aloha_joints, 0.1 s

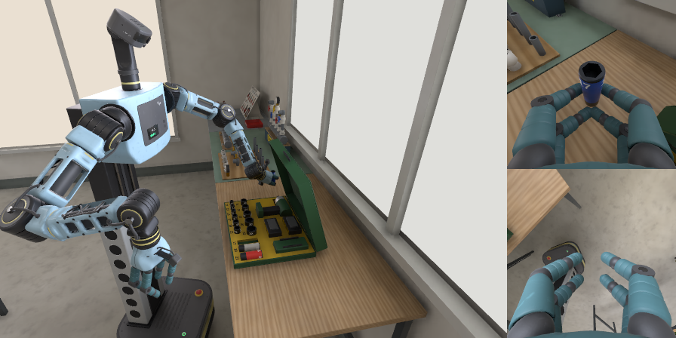R joints -33 51 40 119 61 -105 111, 302 -477 260, 0 0 -100, -34 -94 0, 24, tips 18 -20 131, 19 21 131, -19 20 131, -19 -20 131. L joints 65 33 -122 67 30 -71 -129, 524 405 73, 36 70 -61, 90 -44 2, 19, tips 19 18 130, 19 -17 131, -19 -5 126, -19 5 127. Torso joints 852. Base. Camera 605 -919 812, -12 88 -45, 99 13 -1
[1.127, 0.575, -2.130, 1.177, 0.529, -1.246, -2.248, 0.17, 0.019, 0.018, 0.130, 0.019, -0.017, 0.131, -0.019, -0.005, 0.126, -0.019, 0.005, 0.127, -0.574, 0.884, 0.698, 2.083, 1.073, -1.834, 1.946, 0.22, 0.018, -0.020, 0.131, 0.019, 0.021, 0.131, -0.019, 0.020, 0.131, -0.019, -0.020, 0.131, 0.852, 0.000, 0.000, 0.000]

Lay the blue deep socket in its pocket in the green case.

[1.162, 0.674, -2.065, 1.468, 0.473, -1.395, -1.960, 0.04, 0.019, -0.007, 0.118, 0.019, 0.021, 0.108, -0.019, 0.018, 0.111, -0.019, -0.018, 0.112, -0.575, 0.883, 0.699, 2.083, 1.072, -1.834, 1.945, 0.22, 0.018, -0.020, 0.131, 0.019, 0.021, 0.131, -0.019, 0.020, 0.131, -0.019, -0.020, 0.131, 0.852, 0.000, 0.000, 0.000]
